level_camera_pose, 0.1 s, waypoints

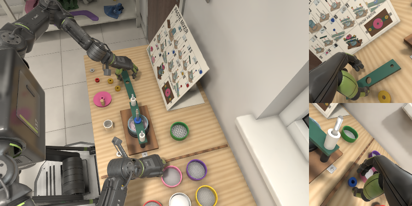R 3 858 237, 0 100 -1, 91 0 42, 38, tips 15 20 124, 24 73 125, 6 73 125, -10 40 66, -21 39 59. L -118 866 689, 3 100 1, -95 3 -32, 49, tips 15 -15 124, 24 -78 125, 7 -79 125, -9 -40 66, -21 -39 59. Base. Camera 916, 2 85 53, 100 -2 0
R501714309500600499591500542038t500500500i500500500m500500500r500500500l500500500 L470717422503600501405503468049t500500500i500500500m500500500r500500500l500500500 B500500500

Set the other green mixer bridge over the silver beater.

R501714309500600500590500543039l499500499 L470719422503600500405503469049
